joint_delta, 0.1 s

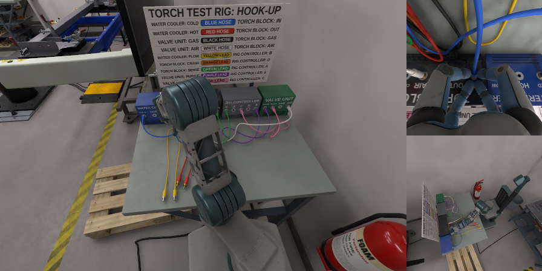R joints -36 10 22 115 18 2 -26, 704 231 90, 70 0 -71, 50 71 50, 16, tips 0 -23 156, 22 0 156, 0 12 152, -12 0 152. Torso joints 577. Base. Head -6 49. Camera 19 156 687, 66 -7 -75, -10 -100 0

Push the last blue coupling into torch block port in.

R495498448525499531486500t500500500i500500499m500500499r500500499 B500500500 E500500
